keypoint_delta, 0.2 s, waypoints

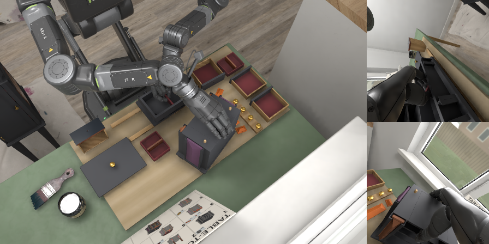R 99 910 435, 17 98 -12, 79 -21 -58, 96, tips 12 -10 123, 20 110 122, 3 106 125, -13 107 121, -28 100 104. L -54 1042 597, 29 83 -48, 84 2 54, 0, tips 16 -39 123, 23 -55 125, 6 -54 125, -10 -41 58, -20 -38 54. Base. Camera 1887, 1 90 43, 100 -1 0

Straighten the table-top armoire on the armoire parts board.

R499503508510498499489501498t505527504i501478506m501487501r501490502l500501500 L500499501500500499500500499t503475488i498512494m499512494r500500499l501500500 B500500500
